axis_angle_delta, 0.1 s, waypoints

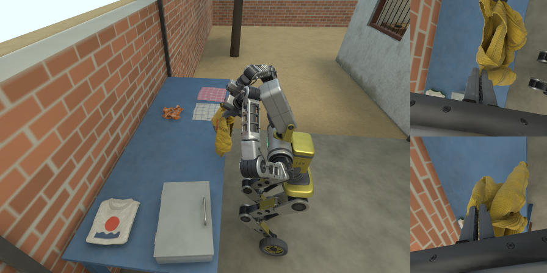R 364 -48 409, 53 7 -84, -84 -7 -54, 4. L 351 99 430, 50 -35 -79, -86 -8 -51, 2. Base. Camera 264 947 1013, 17 -74 -65, -98 -21 -1

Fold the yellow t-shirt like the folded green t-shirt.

right position: -1.7 -0.2 -0.4; rotation: -0.02 0.99 0.10 3.1; gripper: 0.0
left position: -1.7 -0.1 -0.3; rotation: 0.13 0.99 0.08 2.9; gripper: 0.3
base: 0.0 0.0 0.0
